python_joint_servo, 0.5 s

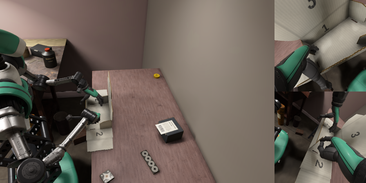R joints 10 67 -17 124 85 -63 -34, 370 -208 919, 0 -1 -100, 37 93 -1, 0, tips 33 78 94, 28 110 121, 5 40 64, -10 38 58, -22 37 55. L joints 29 15 -40 109 20 -92 30, 438 13 885, -19 0 -98, -93 31 18, 96, tips 18 22 117, 21 -115 119, 4 -115 120, -12 -116 117, -28 -113 96. Torso joints 299. Base. Camera 202 -972 1805, 40 67 -63, 88 -48 6
right.servo_j([0.170, 1.172, -0.294, 2.168, 1.476, -1.102, -0.599])
right.gripper.move(0.000)
right.move_thumb(0.033, 0.078, 0.094)
right.move_index(0.028, 0.110, 0.121)
right.move_middle(0.005, 0.040, 0.064)
right.move_ring(-0.010, 0.038, 0.058)
right.move_little(-0.022, 0.037, 0.055)
left.servo_j([0.510, 0.269, -0.703, 1.904, 0.348, -1.601, 0.516])
left.gripper.move(0.096)
left.move_thumb(0.018, 0.022, 0.117)
left.move_index(0.021, -0.115, 0.119)
left.move_middle(0.004, -0.115, 0.120)
left.move_ring(-0.012, -0.116, 0.117)
left.move_little(-0.028, -0.113, 0.096)
torso.move(0.299)
base.move(0.000, 0.000, 0.000)

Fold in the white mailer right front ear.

right.servo_j([0.177, 1.165, -0.297, 2.156, 1.480, -1.107, -0.607])
right.move_thumb(0.032, 0.078, 0.094)
right.move_index(0.028, 0.111, 0.121)
right.move_middle(0.005, 0.040, 0.065)
right.move_little(-0.022, 0.038, 0.055)
left.servo_j([0.504, 0.260, -0.694, 1.855, 0.386, -1.601, 0.505])
left.move_thumb(0.018, 0.022, 0.118)
left.move_middle(-0.002, -0.111, 0.122)
left.move_ring(-0.002, -0.110, 0.118)
